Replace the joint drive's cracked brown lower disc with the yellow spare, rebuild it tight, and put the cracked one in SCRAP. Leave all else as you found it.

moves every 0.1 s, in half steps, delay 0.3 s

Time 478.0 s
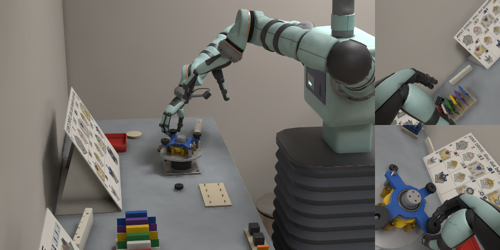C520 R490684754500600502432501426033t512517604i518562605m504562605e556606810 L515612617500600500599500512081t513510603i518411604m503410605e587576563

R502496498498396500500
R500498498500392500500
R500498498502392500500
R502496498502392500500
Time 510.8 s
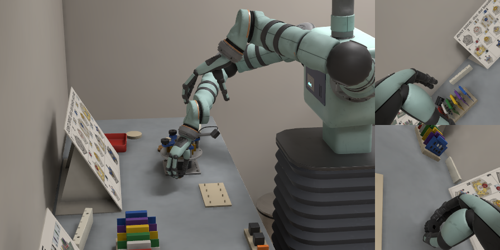C520 R496699698500600500431500428022t512520605i518554605m504555605e536632781 L515612617500600500599500512081t513510603i518411604m503410605e587576563

R506486512500466500500
R508476518500446500500t502511497i500493498m500496498
R509470524500430500500
R505466528500422500500
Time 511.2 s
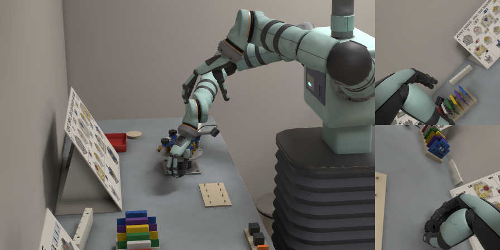C520 R497698699500600500441500420022t512520605i518555606m504555605e535629783 L515612617500600500599500512081t513510603i518411604m503410605e587576563

R505462526500420500500i499493498
R511460524500416498500
R513462526500412496500
R511462528498410498500
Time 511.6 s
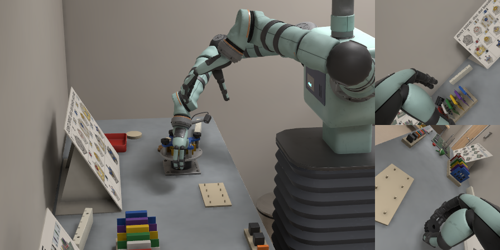C520 R498692704499600501493501400021t513521604i518554605m504554605e533618784 L515612617500600500599500512081t513510603i518411604m503410605e587576563

R511462528498408498500
R513462528502408498500e475484455
R511464528502410498500e473476451
R511472528502410500500e477480451
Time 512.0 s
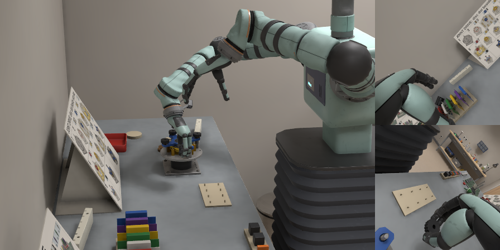C520 R500684710499600499557500418021t513521604i518554605m504554605e531620780 L515612617500600500599500512081t513510603i518411604m503410605e587576563

R511480526502410500500
R511488528502410500500
R513494530502410500500
R511496530502410500500
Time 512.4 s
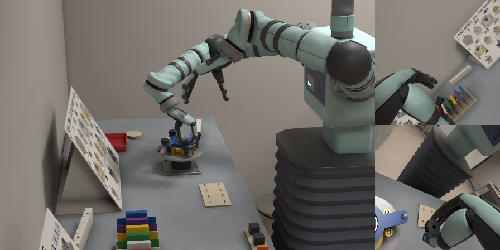C520 R502678717499600499598500480021t513521604i518554605m504554605e527615771 L515612617500600500599500512081t513510603i518411604m503410605e587576563

R511498530504408500500t500511498m500497499
R511498528504412500500
R511498528502418500500e496486496
R508506520500442500500e498490500
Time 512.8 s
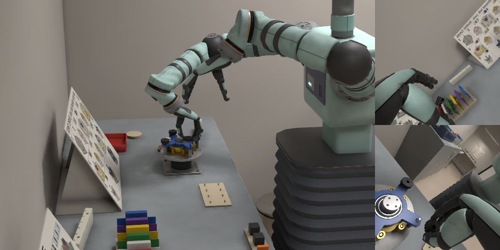C520 R504678722500600499592501539021t513520604i518554605m504554605e525614766 L515612617500600500599500512081t513510603i518411604m503410605e587576563

R504516510502474500500
R502514504
hold
R502498500
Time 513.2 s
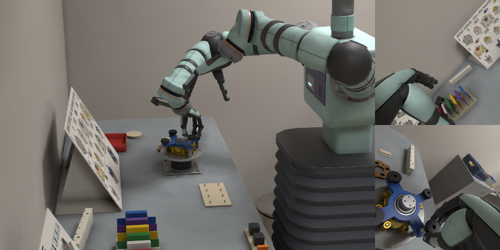C520 R506680726500600500567500574021t513521604i518554605m503554605e525613766 L515612617499600500599500512081t513510603i518411604m503410605e587576563

hold
hold
R502500504
R500506506
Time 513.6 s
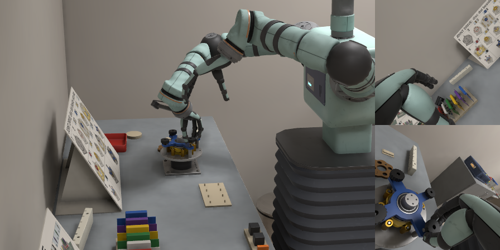C520 R505681726500600501568500574021t513521604i518554605m503554605e525614766 L515612617500600500599500512081t513510603i518411604m503410605e587576563

R500510504
R500510502
R502508502
hold
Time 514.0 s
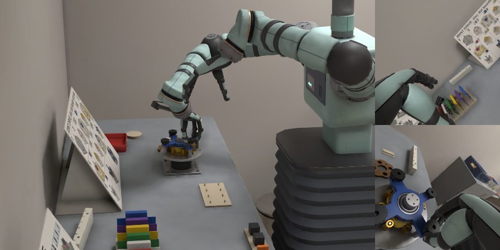C520 R505682727500600501568500574021t513520605i518554605m503554605e525615766 L515612617500600500599500512081t513510603i518411604m503410605e587576563

hold
R502498500500518500500t501513497i500492498
R500498498500540500500t501514496m500496499
R500498498498568500500
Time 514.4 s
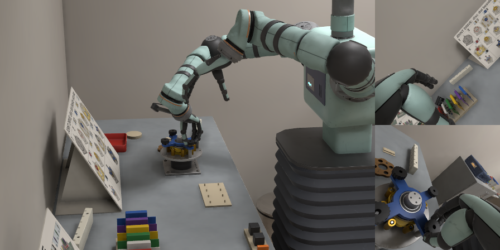C520 R505683727500600501568500573021t513520605i518554605m503554605e525616766 L515612617500600500599500512081t513510603i518411604m503410605e587576563

R500498500498594500500t501512497
R502498500500606500500t501511497
R502498500500608500500
R500498502498608502500t502510498
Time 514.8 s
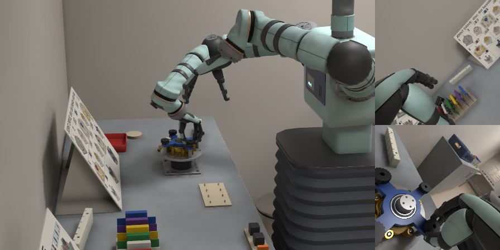C520 R505683726500600500595500532021t512522604i519555606m503555605e526615769 L515612617500600500599500512081t513510603i518411604m503410605e587576563

R500498502498608502500
R500498502500608500500t501509498i499492498
R500498502498610500500m500496499e546492575
R500500502498608502500t501508498i499493498
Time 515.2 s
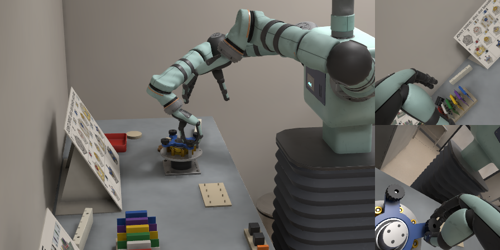C520 R505683726500600501582501443021t513522604i519555606m503555605e532616783 L515612617499600500599500512081t513510603i518411604m503410605e587576563

R500500504498608502500m500497499
R500500504500608502500t501507499
R500500504500606502500e531452537
R502498504498594502500t500510498i498490497m501496498
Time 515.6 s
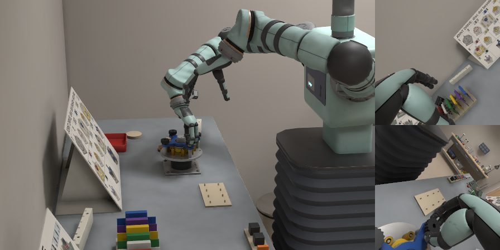C520 R505684726500600501523501403021t513522604i519556606m503555605e542613798 L515612617499600500599500512081t513510603i518411604m503410605e587576563

R504498502498578500500e516486516
R506500500498572500500t500508498i499491498e524534519
R504500502500584502500e524562515
R504500504502598502500t502509498i499491498
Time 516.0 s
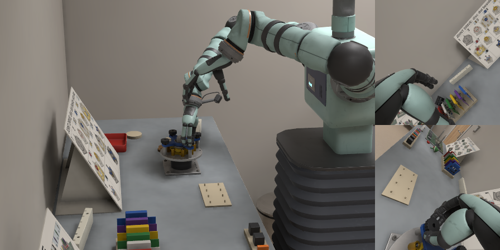C520 R505684726501600501448501415021t513522604i518556605m503555605e547606803 L515612616500600500599500512081t513510603i518411604m503410605e586576563

R502498502502606504500
R502498502502608504500
R502498502502610502500
R502500502502604502500
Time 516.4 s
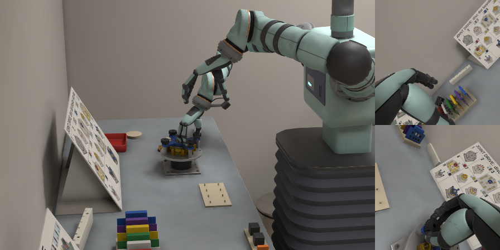C520 R505684726501600500404501473021t513522604i518556606m504555605e549619803 L515612617500600500599500512081t513510603i518411604m503410605e587576563

R502498500502566504500
Rt500508498i499492498m500497499
R504498502504504500500i499493498
Rt501507498
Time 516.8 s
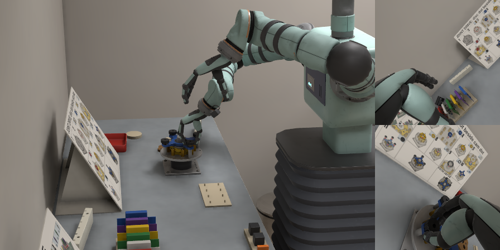C520 R505683726500600499405500532021t513521604i518555606m504555605e543630792 L515612617500600500599500512081t513510603i518411604m503410605e586576563

hold
Rt501506498i499494498m500498499
R504498502500496500500t500502500i500498500m500499500
R504498502500490500500t500500501i500501500m500501500
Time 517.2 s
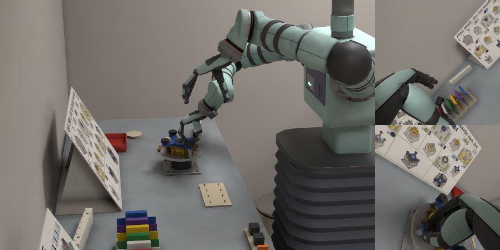C520 R505684726500600500406500534021t513521604i518556606m503555605e542630791 L515612617500600500599500512081t513510603i518411604m503410605e587576563

R502498502500476500500t500499500i500501500m500501500
R502498502500460500500t500498500i500502500m500502500
R502498502500432500500t500498500i500502500m500503500
R502498500500406500500t500495500i500505500m500505500e535452555
R502496502500394500500t500497500i500505499
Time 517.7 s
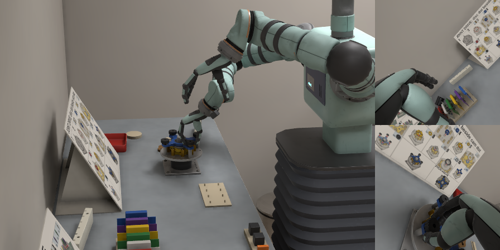C520 R505684726500600500402500521024t513520605i518558606m503556605e544629795 L515612617500600500599500512081t513510603i518411604m503410605e587576563

R502496502498392500500i499503499m500503500
R502496500498402500500e504436518
R500494500498414500500i500499500
R498494502498420498500i500499500
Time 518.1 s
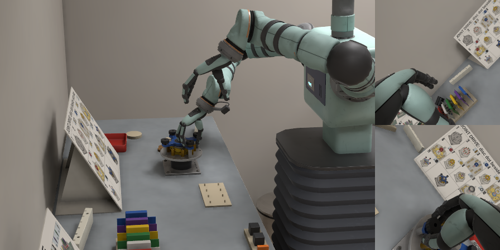C520 R505684726501600502412501453033t513516605i518563605m503561605e551617805 L515612617499600500599500512081t513510603i518411604m503410605e587576563

R496494502498424498500
R498494500498424500500
R502496500498416500500
R502496498498404498500
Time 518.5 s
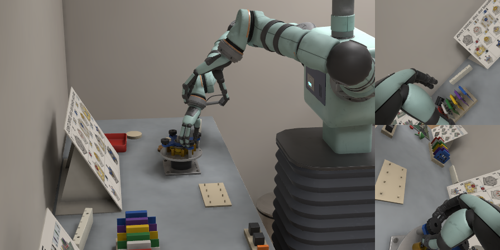C520 R505684727500600502458501409033t513516605i518562605m503562605e547607803 L515612617500600500599500512081t513510603i518411604m503410605e586576563

R502496498500396498500
R502496498500392500500
R502496496500392500500
R502496496502392500500e448508419
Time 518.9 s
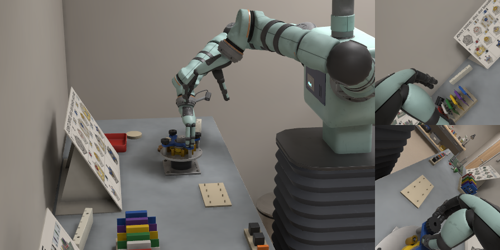C520 R505684727500600500524500403033t513516605i518562605m503562605e542614797 L515612617499600500599501512081t513510603i518411604m503410605e587576563

R502498498504392500500
R502496500504392500500
R502496500502392500500
R502496500502392502500
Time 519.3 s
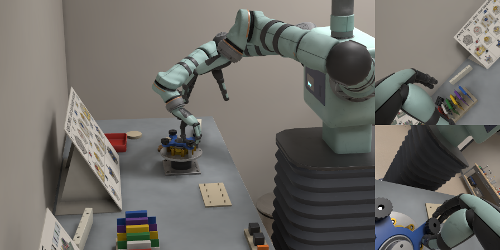C520 R505684726500600499587500451033t513516605i518562605m503562605e531617781 L515612617500600500599500512081t513510603i518411604m503410605e587576563

R502498502504392502500
R502498502504392502500
R502496502502392502500
R500496500502392502500e494490484
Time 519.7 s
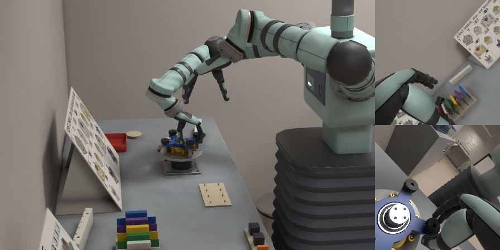C520 R505684726500600499595500530033t513516605i518562605m503562605e526617769 L515612617500600500599500512081t513510603i518411604m503410605e587576563

R502498500502412502500
R502496502502456502500
R500496502
hold
